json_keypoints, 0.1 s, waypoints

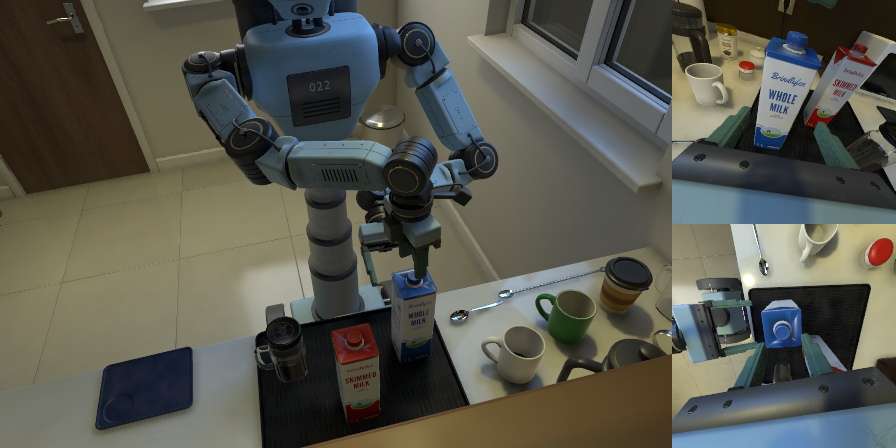R 532 74 286, 1 5 -100, 99 16 2, 48. L 452 73 160, 94 -3 -34, -2 -100 3, 90. Camera 1083 -140 917, -73 11 -67, 21 97 -7
{"right": {"points": [530.2, 68.1, 406.3, 498.2, 68.7, 285.8, 565.1, 79.3, 287.1]}, "left": {"points": [339.5, 76.3, 200.9, 451.4, 18.1, 162.2, 453.4, 127.6, 158.5]}}

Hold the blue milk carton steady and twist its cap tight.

{"right": {"points": [532.4, 76.5, 400.3, 500.1, 73.5, 279.9, 566.8, 85.1, 280.7]}, "left": {"points": [338.9, 75.9, 200.4, 451.2, 18.0, 162.4, 452.8, 127.5, 158.4]}}
